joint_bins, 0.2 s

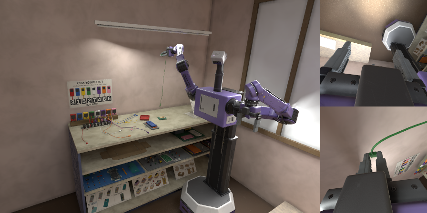R joints 146 -1 -128 92 109 -79 59, 136 -709 671, 37 -88 -31, -4 32 -95, 15. L joints 70 105 144 116 37 165 124, 308 462 349, 0 0 -100, 0 -100 0, 94. Torso joints 753. Base. Camera 1232 1032 753, -51 -81 -30, -85 52 4

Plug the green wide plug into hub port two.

128 112 110 149 119 120 127 0 129 128 127 128 128 128 128 255 128 128 128 128
